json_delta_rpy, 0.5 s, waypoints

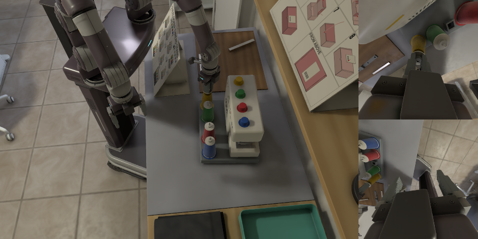R 275 -329 377, 0 0 -100, -64 -76 0, 94. L 438 49 180, 0 0 -100, -35 -94 0, 16. Base. Camera 696 -778 1226, -25 49 -83, 92 39 -5

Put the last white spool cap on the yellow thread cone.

{"right": {"position": {"x": -0.2, "y": 0.2, "z": 0.1}}, "left": {"position": {"x": 0.1, "y": 0.2, "z": -13.2}, "rotation": {"roll": 0.0, "pitch": -0.1, "yaw": 0.0}, "grip": 0.11}}
